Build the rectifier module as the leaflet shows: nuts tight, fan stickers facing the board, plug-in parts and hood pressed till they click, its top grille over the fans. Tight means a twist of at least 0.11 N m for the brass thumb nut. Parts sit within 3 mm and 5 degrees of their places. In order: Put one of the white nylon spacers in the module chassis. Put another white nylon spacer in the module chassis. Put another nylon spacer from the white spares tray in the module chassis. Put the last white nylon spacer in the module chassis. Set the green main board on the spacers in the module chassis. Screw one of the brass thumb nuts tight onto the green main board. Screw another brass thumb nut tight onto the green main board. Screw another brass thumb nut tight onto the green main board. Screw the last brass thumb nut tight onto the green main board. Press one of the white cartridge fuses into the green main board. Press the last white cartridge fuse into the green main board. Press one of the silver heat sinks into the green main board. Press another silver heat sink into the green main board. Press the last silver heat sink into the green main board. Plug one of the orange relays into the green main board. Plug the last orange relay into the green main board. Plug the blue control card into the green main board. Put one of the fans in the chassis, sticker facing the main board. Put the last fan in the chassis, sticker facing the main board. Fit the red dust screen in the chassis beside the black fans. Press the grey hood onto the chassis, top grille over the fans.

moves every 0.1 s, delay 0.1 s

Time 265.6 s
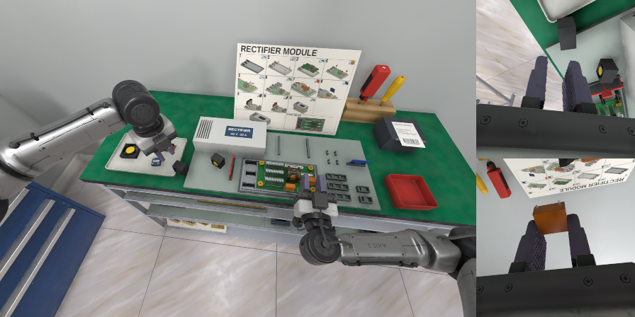C557 R552623311513500599401500513028e626614257 L446612327500600500571500571021e386571272

R500519500
hold
hold
hold
hold
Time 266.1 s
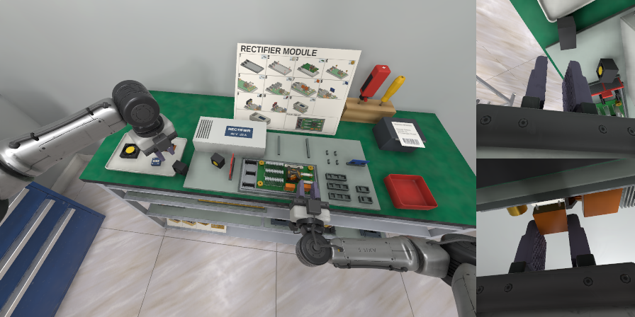C557 R552629311513500599401500513028e626616256 L446612327500600500571500571021e386571272

R500502501499500500500
R500504502497500500500
R500506501
R500506500
hold
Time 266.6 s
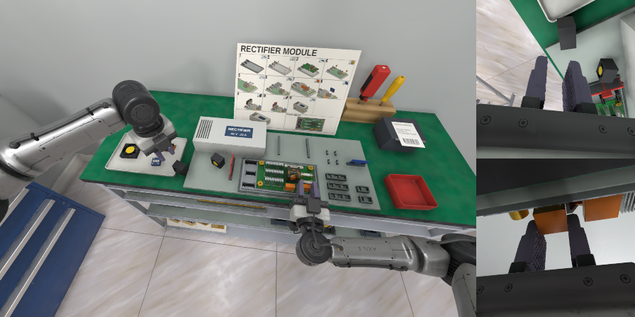C557 R552631312513503599401500513028e626617256 L446612327500600500571500571021e386571272

hold
hold
R500503500
R500504500
R500503500
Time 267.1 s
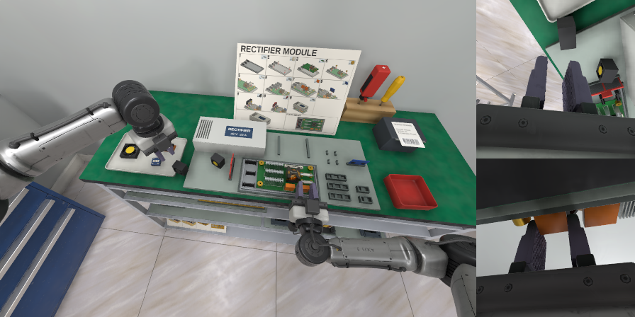C557 R552632312513502599401500513028e626617256 L446612327500600500571500571021e386571272

hold
R501500500
hold
R500499500
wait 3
R501499500500500500514
R501499500500500500508
hold
hold
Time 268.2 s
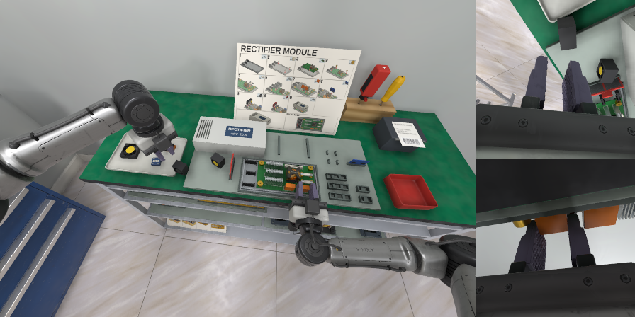C557 R552633312513502599401500513028e626617256 L446612327500600500571500571021e386571272

hold
hold
R499495500
R499486500
R503477502498501503500e505487506
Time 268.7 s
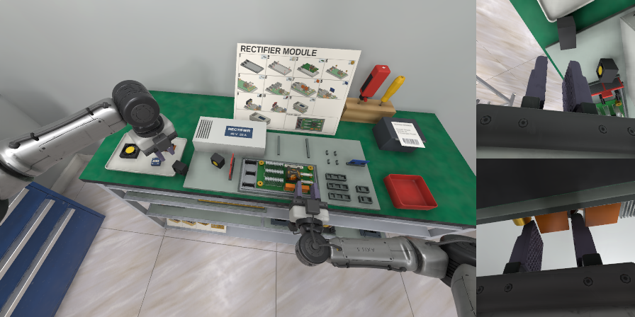C557 R552630312513502599401500513036e626616256 L446612327500600500571500571021e386571272

R509472504494501508500
R518477510488502516480
R528491515482504524500
R534501516478507529500
R535504516476510531500
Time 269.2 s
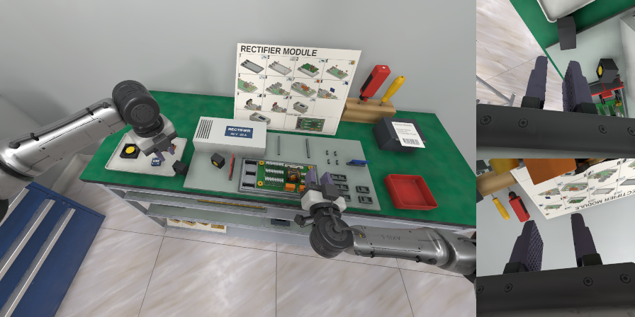C557 R563621318514532594408470524027e636603253 L446612327500600500571500571021e386571272

R534504517476512530500
R534503516476515528500
R535503515475518527500
R534503515475520525500
R534502514475522522500
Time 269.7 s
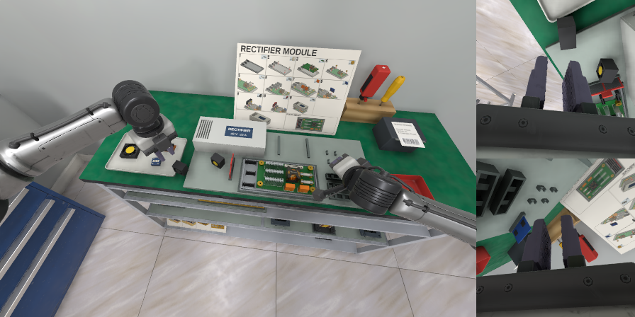C557 R581623326510572568440449562016e643590247 L446612327500600500571500571021e386571272

R534502514474524519500
R534502514474526517500
R533501514474527514500
R530504512476525511500
R525510510480521507500
